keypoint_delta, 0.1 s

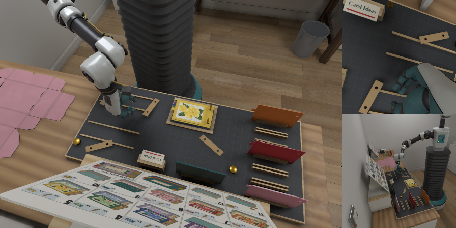R -159 650 453, 45 73 51, -40 68 -62, 20, tips 14 30 125, 24 64 126, 6 64 125, -10 40 66, -22 39 60. Base. Camera 725, -2 85 53, 100 3 0

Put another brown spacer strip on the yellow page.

R486494474475523492484511489t500500500i500500500m500500500r500500500l500500500 B500500500
